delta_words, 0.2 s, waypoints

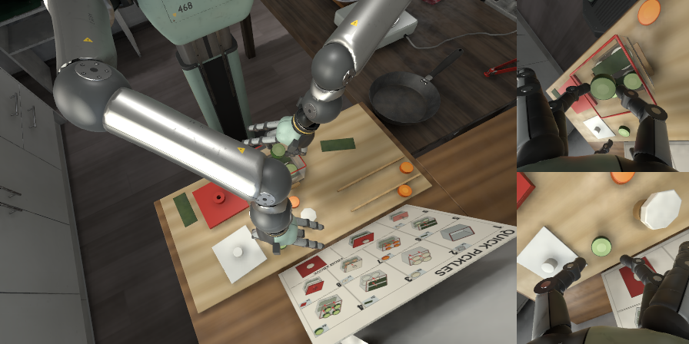R -14 680 140, 4 100 1, 100 -4 -2, 52, tips 0 -35 145, 23 103 129, 0 34 147, -23 100 132. L -6 626 373, -38 91 12, 88 40 -24, 37, tips 0 28 145, 23 -96 135, 0 -26 147, -23 -96 135. Base. Camera 761, -9 90 44, 99 10 0

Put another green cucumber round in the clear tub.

R left 1 open 1t500499500i500500500m500500500r500504496 L left 30 down 36 near 3 cw 1 close 14t500496499i500500500m500506499r500500500 B500500500
